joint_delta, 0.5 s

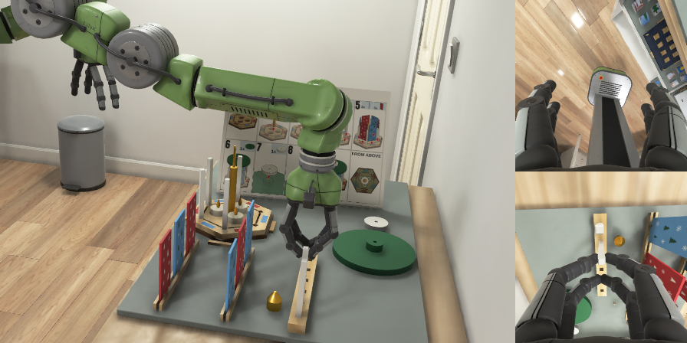R joints 41 39 16 32 147 105 -35, 507 -573 139, 0 0 -100, -77 64 0, 4, tips 18 -9 146, 18 11 146, -18 5 145, -18 -6 145. L joints -6 -52 75 88 123 144 -130, 346 170 222, 0 0 -100, 20 -98 0, 126, tips 18 74 147, 18 -74 147, -18 -74 147, -18 74 147. Torso joints 836. Base. Camera -70 -1344 657, 48 79 -37, 87 -49 7

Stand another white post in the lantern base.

R486433610545435626435496t500518491i500473486m500477486r500523486 L501500500500500500499500 B500500500
